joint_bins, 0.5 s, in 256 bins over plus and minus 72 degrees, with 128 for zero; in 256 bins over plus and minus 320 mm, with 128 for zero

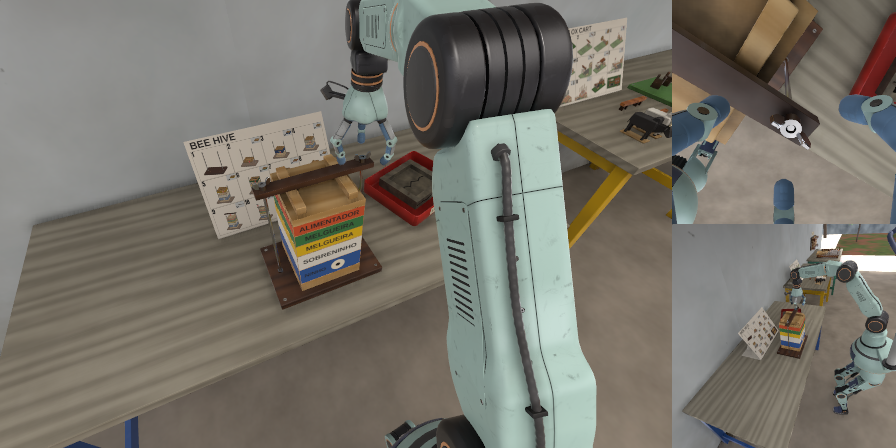R joints 22 27 70 3 75 71, 522 -212 1097, 0 -1 -100, -6 -100 1, 89, tips 0 -52 147, 46 26 146, -45 26 147. Torso joints 272. Base. Camera 40 167 1521, 57 -37 -74, -54 -84 0

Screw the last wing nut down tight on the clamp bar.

129 116 126 128 142 128 160 128 128 128 128 128 128 128 128 128 128 128 128 128
